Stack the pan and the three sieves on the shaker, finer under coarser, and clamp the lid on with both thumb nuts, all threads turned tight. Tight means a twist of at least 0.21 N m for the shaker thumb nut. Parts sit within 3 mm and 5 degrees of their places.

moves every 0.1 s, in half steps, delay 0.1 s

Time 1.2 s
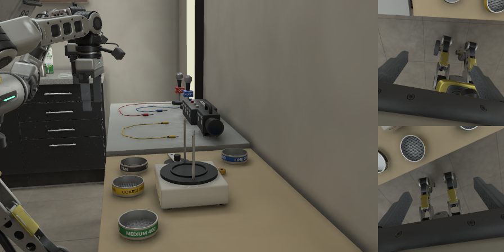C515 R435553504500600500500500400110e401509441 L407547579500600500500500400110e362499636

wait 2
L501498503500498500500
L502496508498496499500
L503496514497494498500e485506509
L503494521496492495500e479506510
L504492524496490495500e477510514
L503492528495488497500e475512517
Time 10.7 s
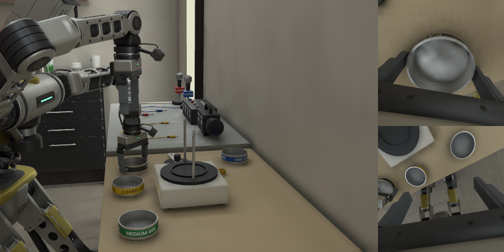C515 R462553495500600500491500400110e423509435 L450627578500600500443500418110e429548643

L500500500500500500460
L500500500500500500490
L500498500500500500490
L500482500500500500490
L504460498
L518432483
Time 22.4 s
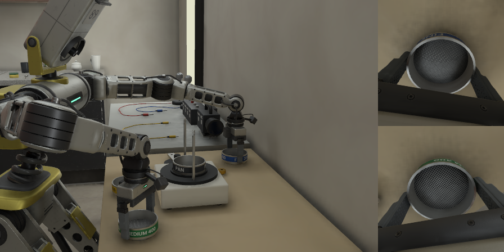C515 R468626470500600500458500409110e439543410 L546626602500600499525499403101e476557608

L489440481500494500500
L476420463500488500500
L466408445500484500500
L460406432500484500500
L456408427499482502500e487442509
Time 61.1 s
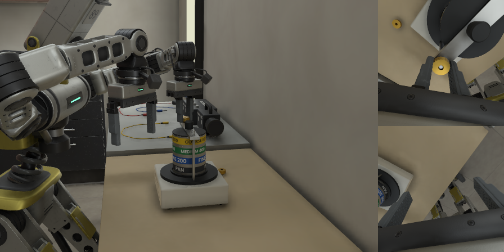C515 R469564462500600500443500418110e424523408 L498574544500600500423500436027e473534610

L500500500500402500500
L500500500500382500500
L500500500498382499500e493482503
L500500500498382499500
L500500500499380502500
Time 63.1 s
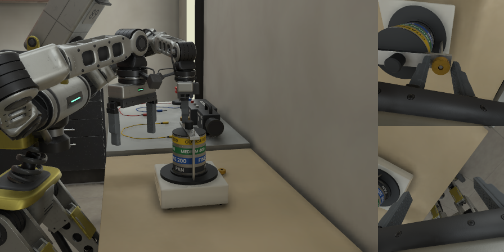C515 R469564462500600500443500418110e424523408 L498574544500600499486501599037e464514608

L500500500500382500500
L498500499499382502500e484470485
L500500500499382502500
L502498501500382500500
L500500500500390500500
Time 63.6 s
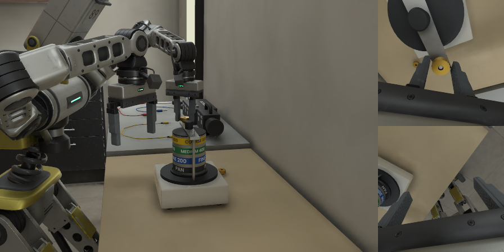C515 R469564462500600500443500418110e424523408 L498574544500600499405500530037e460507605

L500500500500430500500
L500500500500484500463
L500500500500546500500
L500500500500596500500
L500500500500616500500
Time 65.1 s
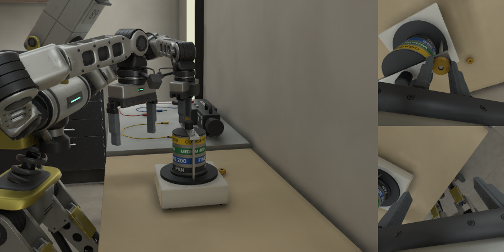C515 R469564462500600500443500418110e424523408 L498574544500600499555500583027e467519609

L500500500501618498500
L500500500501618498500
L500500500501620498500e506516502
L500500500501620498500
L500500500501618498500
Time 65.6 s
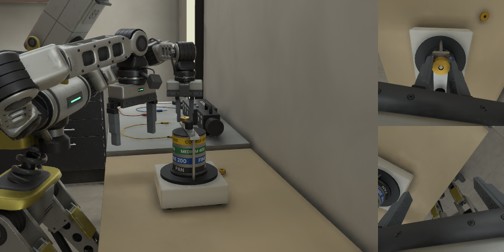C515 R469564462500600500443500418110e424523408 L498574544500600499599500487027e469525610

L500500500501618498500
L500500500499620497500e503512502
L500500500498620499500
L500500500500620500500
L500500500500618500500
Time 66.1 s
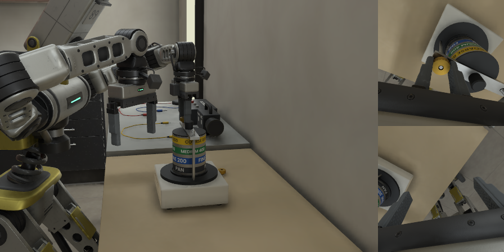C515 R469564462500600500443500418110e424523408 L498574544500600500531500405027e471529610

L500500500500618500500e504512500
L500500500500620500500
L500500500501612498500
L500500500498568499500
L500500500500524500500
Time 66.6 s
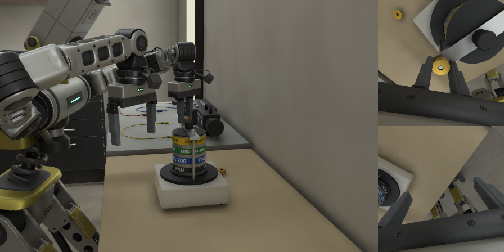C515 R469564462500600500443500418110e424523408 L498574544500600500429500429027e472534610

hold
hold
L500500500500450500510
L500500500500400500500e493484503
L500500500500382500500
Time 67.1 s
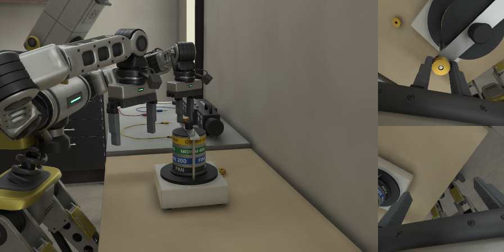C515 R469564462500600500443500418110e424523408 L498574544500600500441500419037e472533610

L500500500500382500500
L500500500499382502500
L500500500497382501500e493478500
L500500500500380500500
L500500500500380500500
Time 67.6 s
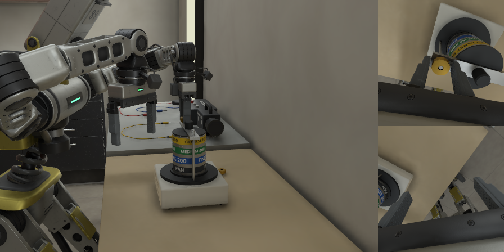C515 R469564462500600500443500418110e424523408 L498574544500600499546499411037e470528610

L500500500499382502500
L500500500499382502500
L500500500500380500500e491478499
L500500500500380500500
L500498500500382500500
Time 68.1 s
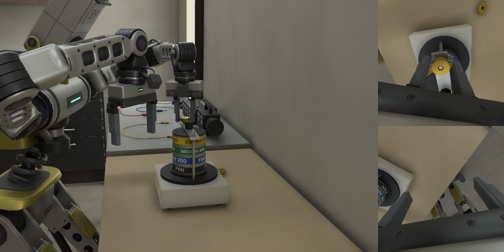C515 R469564462500600500443500418110e424523408 L498575544500600500600500492037e469524610

L500500500500382500500e489478498
L498500499500382500500
L500500500500382500500
L500500500500382500500e489476495
L500500500498380499500
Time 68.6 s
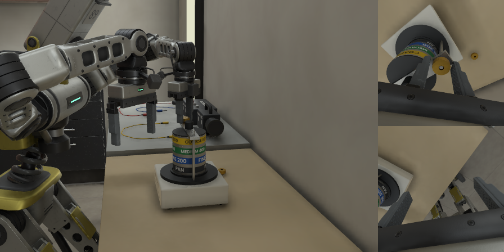C515 R469564462500600500443500418110e424523408 L498574544500600500551500586037e467519609

L500498500498380499500
L500500500499382502500e487474491
L500500500499382502500
L500500500500382500500
L500500500500382500500
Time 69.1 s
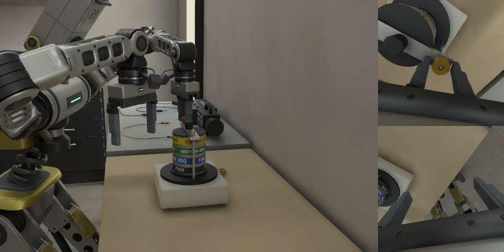C515 R469564462500600500443500418110e424523408 L498574544500600499444501583037e463512607

L500500500499382502500
L500500500499380502500e480468483
L500500500500388500500
L500498500500432500500
L500500500500484500463
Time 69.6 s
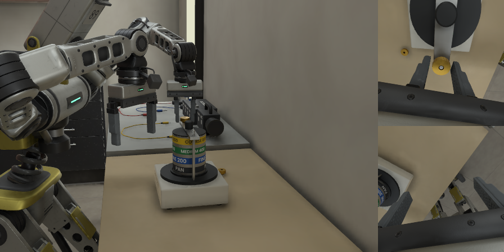C515 R469564462500600500443500418110e424523408 L498574544500600500401500488037e459504603

L500500500500546500500
L500500500500596500500
L500500500500616500500
L500500500500618500500
L500500500501618498500
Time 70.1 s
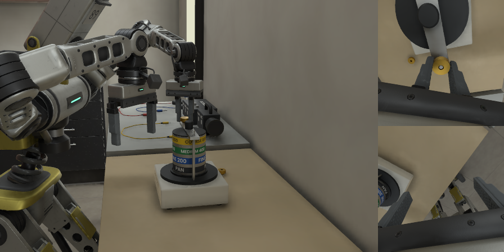C515 R469564462500600500443500418110e424523408 L498574544500600499406500535027e461508605

L500500500501620498500e512522510
L500500500500620500500
L500500500500618500500
L500500500500618500500
L500500500500620500500e510522506
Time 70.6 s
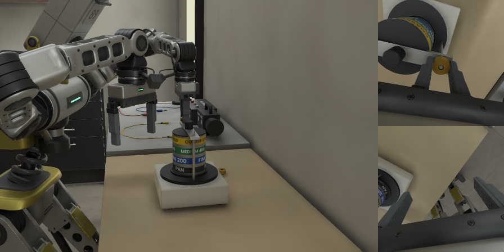C515 R469564462500600500443500418110e424523408 L498574544500600500502500600027e466517609

L500500500500618500500
L500500500501618498500
L500500500499620497500
L500500500500620500500e507516504
L500500500500618500500
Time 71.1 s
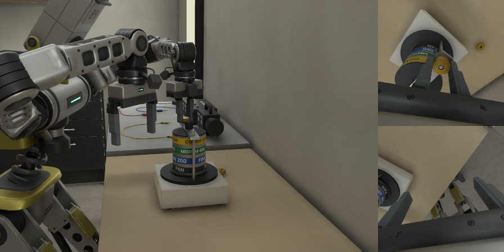C515 R469564462500600500443500418110e424523408 L498574544500600499586500551027e468522610

L500500500501618498500
L500500500501620498500
L500500500501620498500e505516503
L500500500501618498500
L500500500501618498500
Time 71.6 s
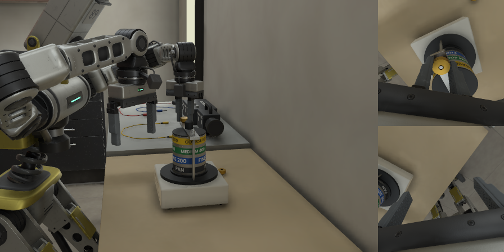C515 R469564462500600500443500418110e424523408 L498575544500600500577500436027e471528610

L500500500498620499500e503514502
L500500500498620499500
L500500500500618500500
L500500500500618500500
L500500500498620499500e504514500
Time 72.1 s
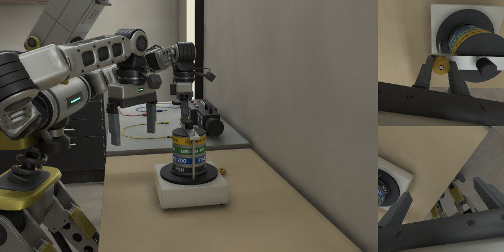C515 R469564462500600500443500418110e424523408 L498575544500600500487500401027e472531610

L500500500498612499500
L500500500500568500500
L500500500500524500500
hold
hold
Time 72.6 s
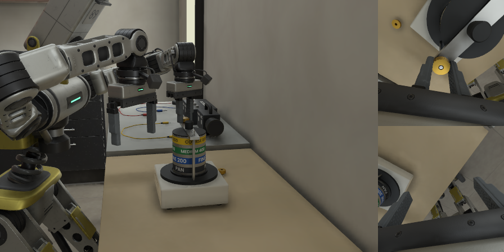C515 R469564462500600500443500418110e424523408 L498575544500600499422500437027e473534610

L500500500500500500523
hold
hold
hold
L500498500
L500486500500494500500
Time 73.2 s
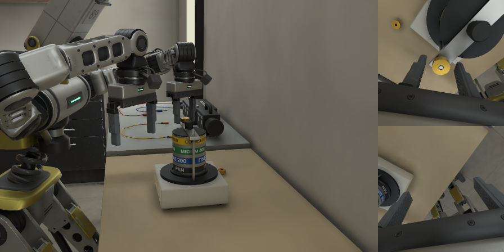C515 R469564462500600500443500418110e424523408 L498575544500600499422500437050e473534610

L502470501500486500500
L505444503500470500500
L513430509500454500500
L534448524500438500500e488468500
L552482541500426500500e483468508
